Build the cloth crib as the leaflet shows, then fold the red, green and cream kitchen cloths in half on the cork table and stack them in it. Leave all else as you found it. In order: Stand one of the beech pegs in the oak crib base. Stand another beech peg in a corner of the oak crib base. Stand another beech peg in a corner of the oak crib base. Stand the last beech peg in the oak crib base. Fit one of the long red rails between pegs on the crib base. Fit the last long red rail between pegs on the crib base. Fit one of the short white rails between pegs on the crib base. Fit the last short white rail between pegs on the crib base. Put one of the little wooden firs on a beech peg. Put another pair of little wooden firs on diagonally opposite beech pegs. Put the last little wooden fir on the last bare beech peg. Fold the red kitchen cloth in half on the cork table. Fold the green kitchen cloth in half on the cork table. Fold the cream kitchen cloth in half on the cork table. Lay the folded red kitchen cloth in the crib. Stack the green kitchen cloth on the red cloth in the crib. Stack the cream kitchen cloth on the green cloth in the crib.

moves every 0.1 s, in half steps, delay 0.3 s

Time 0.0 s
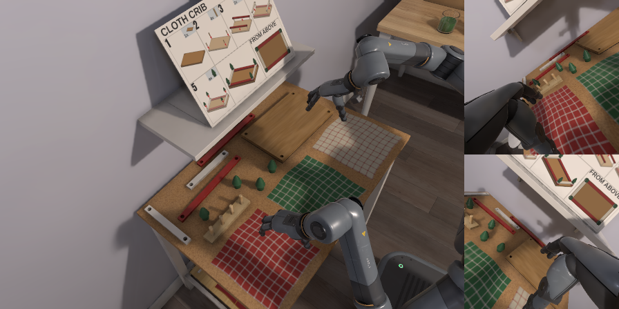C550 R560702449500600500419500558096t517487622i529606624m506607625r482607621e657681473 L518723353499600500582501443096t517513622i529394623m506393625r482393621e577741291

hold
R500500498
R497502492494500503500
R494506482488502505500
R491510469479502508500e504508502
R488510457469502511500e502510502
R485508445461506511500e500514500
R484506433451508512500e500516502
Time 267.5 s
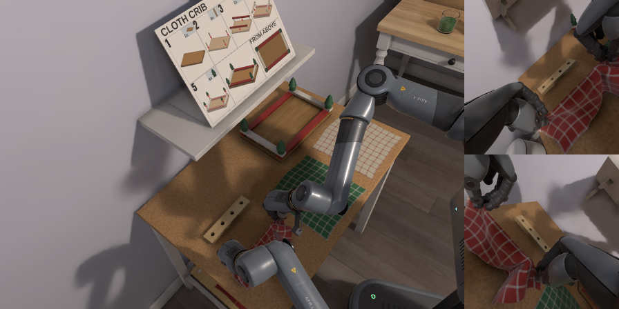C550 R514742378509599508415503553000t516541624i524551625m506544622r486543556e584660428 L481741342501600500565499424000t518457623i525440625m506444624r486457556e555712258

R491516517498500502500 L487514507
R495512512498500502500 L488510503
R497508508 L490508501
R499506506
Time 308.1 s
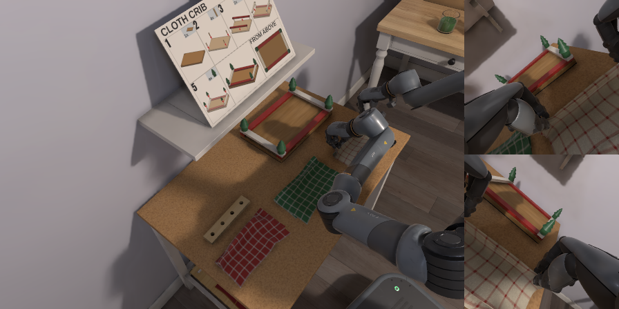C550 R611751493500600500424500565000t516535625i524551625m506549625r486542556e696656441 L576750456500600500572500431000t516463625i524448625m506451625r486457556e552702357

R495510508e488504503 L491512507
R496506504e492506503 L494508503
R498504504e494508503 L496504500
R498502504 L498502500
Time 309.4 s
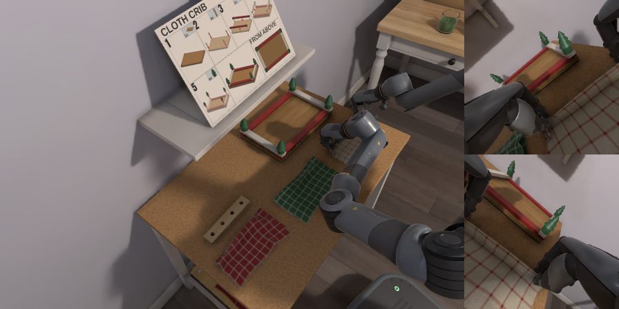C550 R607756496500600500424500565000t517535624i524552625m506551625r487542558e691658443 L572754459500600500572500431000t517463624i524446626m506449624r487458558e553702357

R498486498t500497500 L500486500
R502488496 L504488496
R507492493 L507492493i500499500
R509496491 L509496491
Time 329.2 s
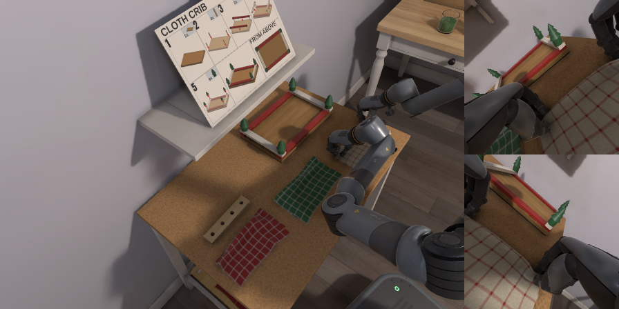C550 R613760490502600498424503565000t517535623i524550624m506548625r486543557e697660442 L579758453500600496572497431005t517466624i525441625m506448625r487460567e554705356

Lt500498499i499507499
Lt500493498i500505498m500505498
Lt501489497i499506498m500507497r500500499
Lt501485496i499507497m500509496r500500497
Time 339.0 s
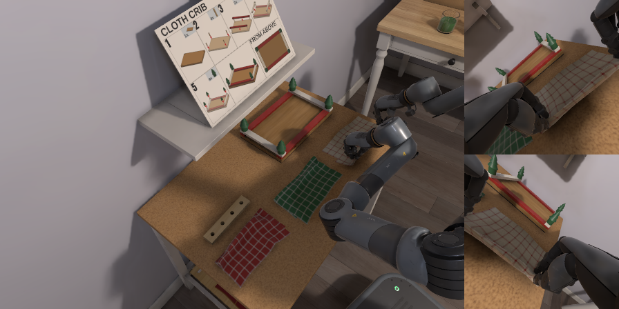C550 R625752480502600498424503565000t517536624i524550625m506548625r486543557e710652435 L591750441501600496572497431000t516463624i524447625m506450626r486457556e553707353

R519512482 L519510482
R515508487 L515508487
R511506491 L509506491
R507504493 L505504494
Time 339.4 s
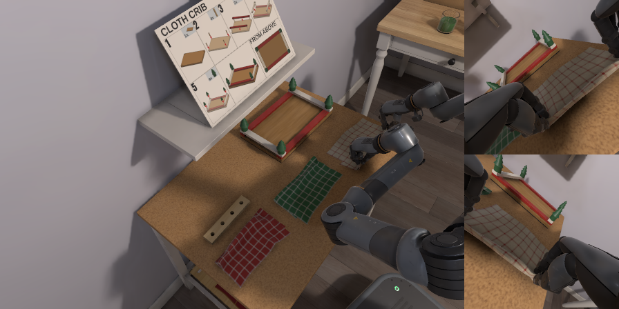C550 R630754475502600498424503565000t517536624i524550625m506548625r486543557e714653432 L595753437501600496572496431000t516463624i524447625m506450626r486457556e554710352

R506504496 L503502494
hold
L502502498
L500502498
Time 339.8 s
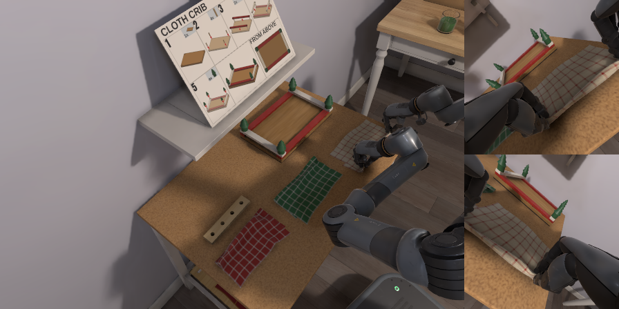C550 R632756473502600498424503565000t517536624i524550625m506548625r486543557e716653431 L598755435501600495572496431000t516463624i524447625m506450626r486457556e555711351

hold
hold
hold
R502500498t501513496i500495498m500496497r500500501 L500498498t502487496i499507498m500506496r500500501
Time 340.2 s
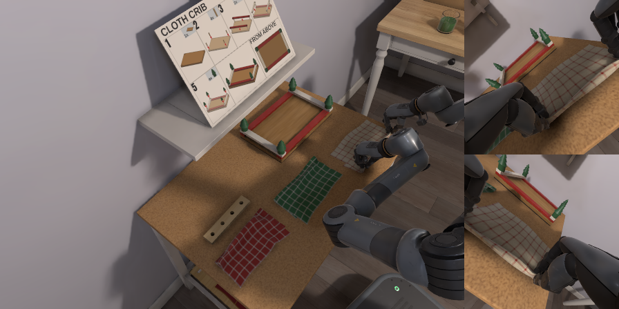C550 R633756473502600498424503565000t517536624i524550625m506548625r486543557e717653431 L598755435501600495572496431000t516463624i524447625m506450626r486457556e555711351

R504498496t500501499i501507501m500509500r500499504 L502498496t501500498i500495500m500494498r500501505
R506496496t500488499i502518501m500522500r500498508 L504496496t501514500i501485500m500480500r500503507
R506494496t500482500i502519500m500526501r500500507 L506494496t500519500i502480500m500478499r500501506
R504492496i502518499m500519500r500499505 L506490496t500518500i501485499m500481499r500500506
R504490496i501511499r500499503 L506488496t500509500i501491499m500491499r500500504e496494504
R504488496m500502499 L504488496m500497500
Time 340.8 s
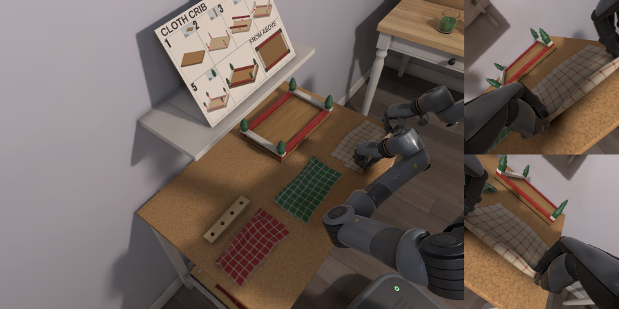C550 R634755472502600498424503565014t517531623i525561626m506562625r487541562e718653430 L598754434501600495572496431014t517469624i525438625m506438625r487459562e555711351

R502488496 L502488498
R502488498 L502488500
R500488500 L502488500
R500488500 L500486500
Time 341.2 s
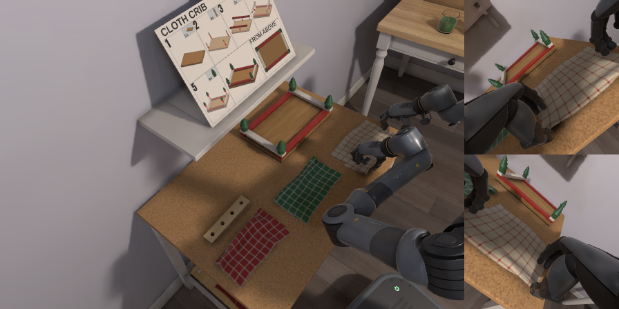C550 R634754471502600498424503565040t517519624i526575625m506575625r487540566e719652429 L599752433501600495572496431040t517482624i526426625m506425624r487459566e555711351

R500488498 L500486500
R500486498 L500488500
R500486500 L500488498
R500488500 L500488498e493488507
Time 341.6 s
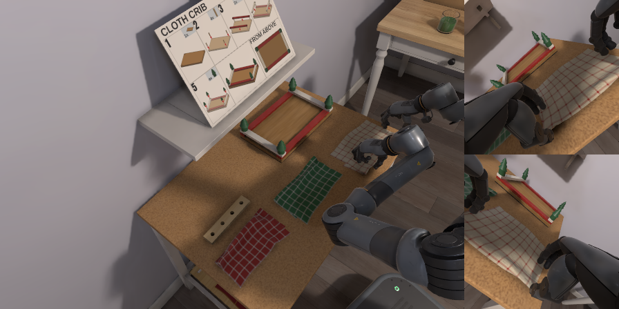C550 R634751471502600498424503565040t517518624i526575625m506575624r487540566e720650428 L600749433501600495572496431041t517482624i526425625m506425625r487460567e555710352

R500488500 L500488500e489482509
R500490500 L500490500e491482509
R500492500 L500490500e491484507
R500494500 Le491484507
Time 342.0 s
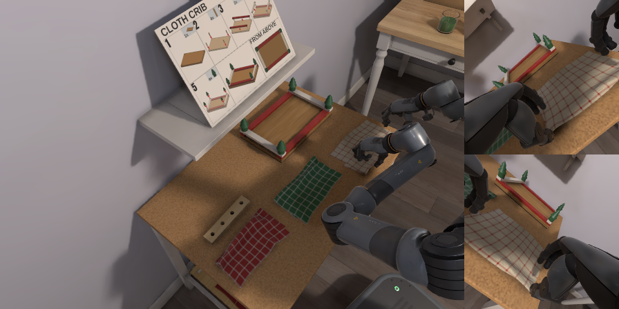C550 R634748471502600498424503565040t517518624i526575625m506575624r487540566e720649427 L600747433501600495572496431040t517482624i526425625m506425625r487460567e554709353

R500494500 L500496500
Le491484507
L500498500
hold
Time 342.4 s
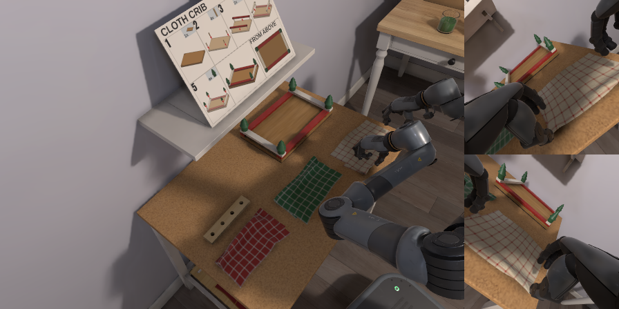C550 R634747471502600498424503565040t517518624i526575625m506575624r487540566e721648426 L600745433501600495572496431040t517482624i526425625m506425625r487460567e552705354

hold
hold
R492500503t500501500i500499500m500499500 L494500504500502500500e496492502
R487504507 L487504513e494490503
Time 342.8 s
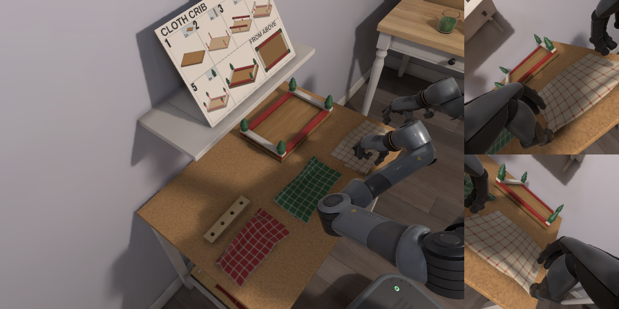C550 R634746471502600498424503565040t517518624i526575625m506575624r487540566e721648426 L600745433501600495572496431040t517482624i526425625m506425625r487460567e551703355

R479506512 L480506522502502502500e494490503
R473510514 L476508528502504502500
R467510517502500502500 L473510530504504502500
R466512519 L469512533504504500500
R466516521 L467514535504504500500
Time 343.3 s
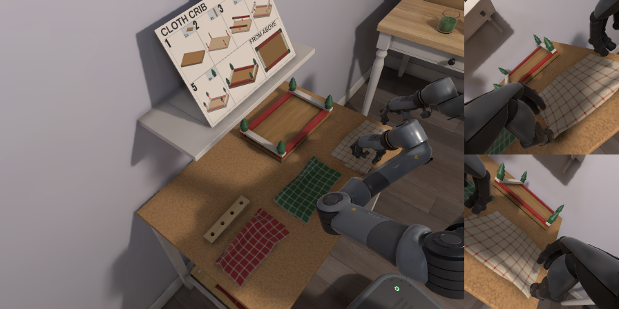C550 R631747473502600498424503565039t517519624i526574625m506574624r487540566e717650429 L597746436500600496571497430040t517482624i526425625m506425625r487460567e550701356

R468518521e462512525 L467516535
R470520521 L469522531502502500500
R474522520502502502500 L472524526
R479522518 L476524522
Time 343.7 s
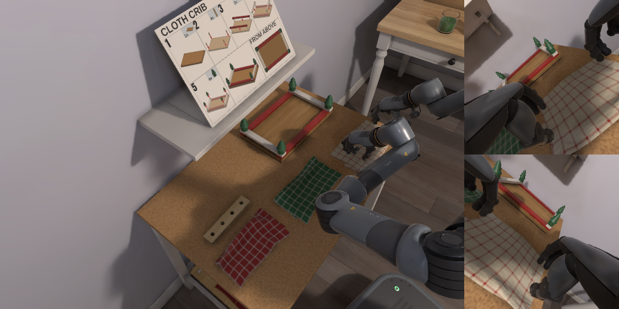C550 R624751477502600499424502565039t517519624i526574625m506574624r487540566e710653435 L590749444499600498569499428040t517482624i526425625m506425625r487460567e549700356

R483518513 L481520518
R487512511500500500500 L487514511
R493508507 L491510507
R494504504 L492506505
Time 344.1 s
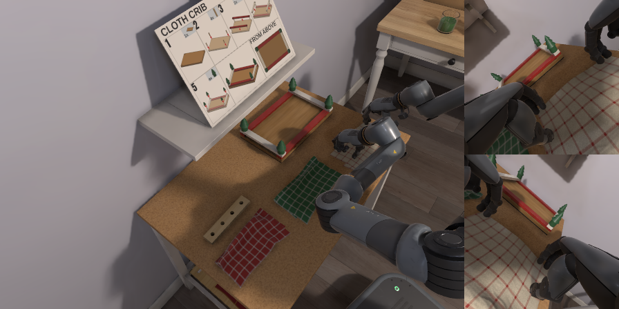C550 R619755481501600499425501566038t517519624i526574625m506574624r487540566e706656437 L585753449500600498568499427040t517482624i526425625m506425625r487460567e550700356

R496502502 L496504502
hold
hold
R500500500 L500500500
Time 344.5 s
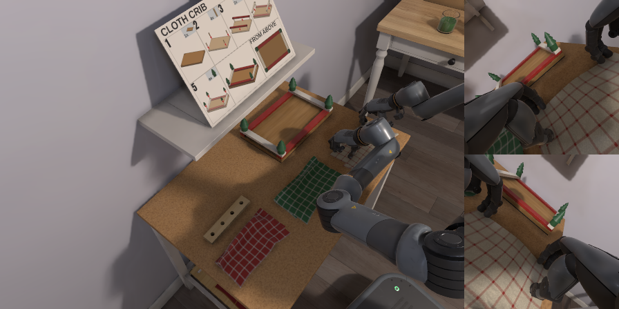C550 R617757483501600499425502566038t517519624i526574625m506574624r487540566e703657439 L583756451499600499568499427040t517482624i526425625m506425625r487460567e550700356

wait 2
R500506500 L500506500
R502512498 L500512498
R502514498 L500512498e498498502
R502510498 L500510500
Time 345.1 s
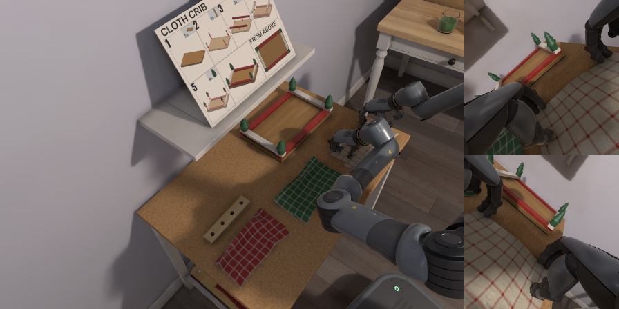C550 R617757483501600499425501566038t517519624i526574625m506574624r487540566e703658439 L582756451499600499568500427040t517482624i526425625m506425625r487460567e550701356

R500506500 L500506500
R500504500 L500504500
L500506500
R500504500 Lt500499499
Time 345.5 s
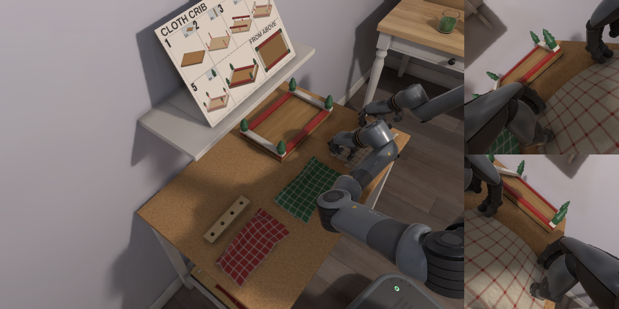C550 R617760483501600499425501566038t517519624i526574625m506574624r487540566e703659439 L582758451499600499568500427041t517482624i526425625m506425625r487460567e550700357

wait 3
Rt500503500i500497500m500498500 Lt500497500i500502500m500503500
Rt500505500i500495500m500496500 Lt500496500i500504500m500505500
Rm500496500
Rt500505500i500495500m500496500 Lt500496500i500505500m500505500
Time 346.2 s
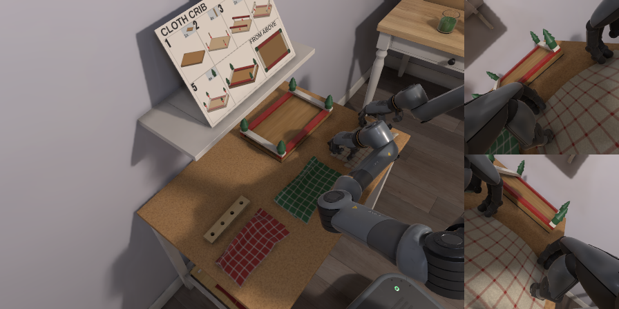C550 R617760483501600499425501566038t517519624i526574625m506574624r487540566e703660439 L582758451499600499568500427040t517482623i526425624m506425624r487460567e550701357

Rt500505500i500495500m500496500 Li500505500m500505500
Rt500506500i500495500m500496500 Lt500497500m500505500
Rt500506500i500495500m500496500 Lt500497500i500505500m500505500
Rt501507499i500495500m500496500 Lt500496500i500505500m500505500
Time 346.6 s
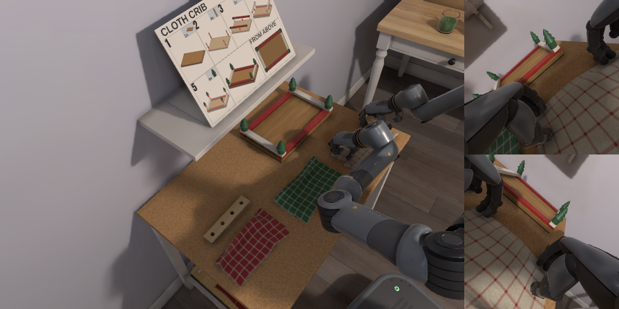C550 R617760483501600499425502566030t516522624i525568625m506568624r487540566e703660439 L582758451499600499568500427031t517478623i526429625m506432625r487460567e550701357

R500506502t501507499i499495500m500496500 Li499505500m500505500
Rt501507499i499494500m500496500 Lt500496500i499506500m500505500
Ri499494500m500496500 Lt500496500i499506500m500505500
Rt500505500i499493499m500495500 Lt500496500i499507499m500505500
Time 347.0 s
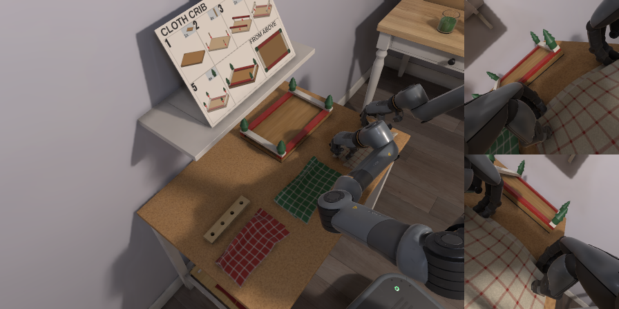C550 R617760483501600499425502566021t516526624i525563625m506563624r487540566e703660439 L582758451499600499568500427023t517475623i525433625m506438625r487460567e550701357

Rt500505500i499493499m500495500 Lt500496500i499508499m500505500
Rt500505500i499493499m500495500 Lt500496500i499507499m500505500
Rt500506500m500495500 Lt500495500i499505500m500505500
Rt500507500i500495500m500495500 Lt500495500i500505500m500506500
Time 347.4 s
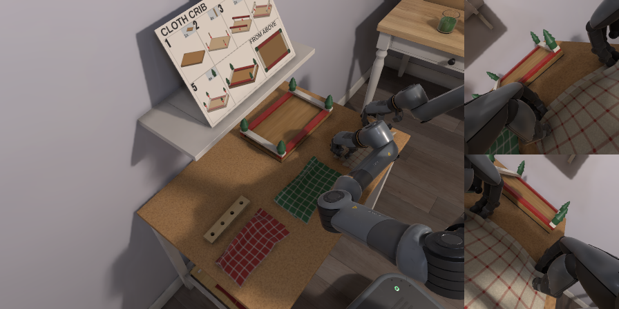C550 R617760483501600499425501566010t517530624i524555625m506558624r487540566e703660439 L582758451499600499568500427013t517471624i525439625m506444625r487460567e550701357

Rt500503499m500495500 L498506500t500494500i500505500m500506500
Ri500496499m500495500 Lt500493500i499506500
Rt500506499i500499500m500499500 Lt500494499i499506499
Rt501511498i500498499m500499498r500500499 Li500504499
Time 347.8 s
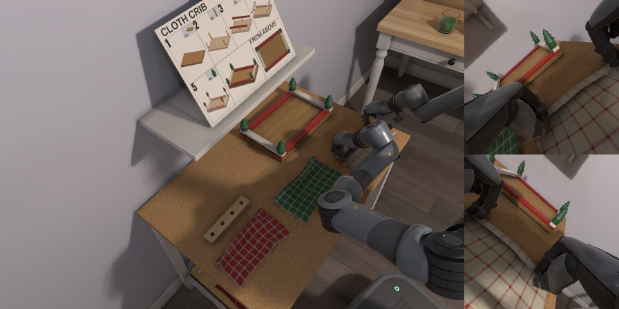C550 R617759483501600499425502566002t516532625i524550625m506552625r487540566e703660439 L583758451499600499568500427004t517468624i524445625m506450625r487460567e550701357

Rt501516497i500497499m500497498r500500497 Lt501490497i500504498m500504497r500500499
Rt502515496i500496498m500496498 Lt501486496i500506498m500506497r500500497
Rt501514496i500495498r500500497 Lt501485496m500506497
Rr500500497 Lr500500497
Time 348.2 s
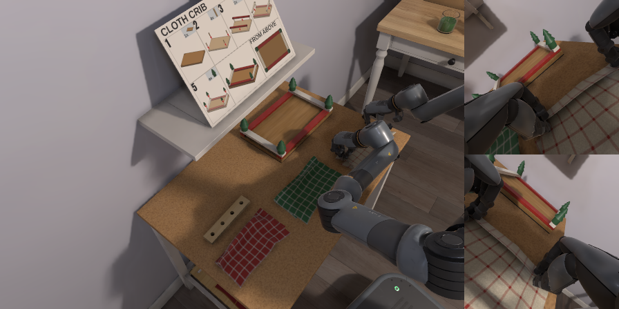C550 R617759483501600499425501566000t516533624i524549624m506551624r487540566e703660439 L583758451500600499568500427002t516468625i524448625m506451626r487460567e550701357

Rr500500497 Lr500500497
Rr500500497 Lr500500497
Rr500500497 Lr500500497
Lr500500497
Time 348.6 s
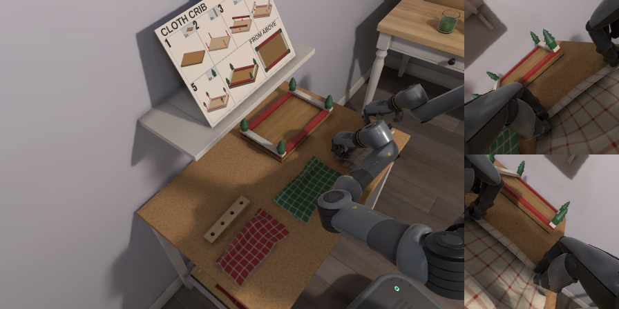C550 R617760483501600499425501566000t516536624i524550625m506550624r487540561e703660439 L582758451499600499568500427000t516466624i524449625m506451625r487459562e550701357

Rr500501498
Rt502514496i499493497m500496498 Lt502486496m500507497r500499498
R502502500t502516495i499491497m500495498r500501499 L500504500t502483495i499507497m500508496
R502496500r500501499 L500498500r500499499
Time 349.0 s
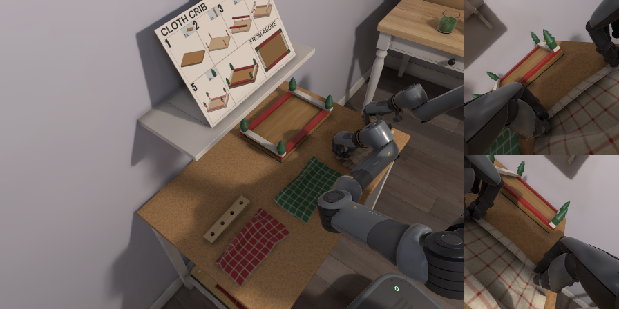C550 R617760483501600499425501566000t516536624i524550625m506550624r487540558e703660439 L582758451499600499568500427000t516466624i524449625m506451625r487459559e550701357

R500490500t502516495r500501499 L502490498r500499499
R502480500r500501499 L502480496r500499499
R502472500m500495497 L502472496r500499499
R504470498r500501500 L504470496
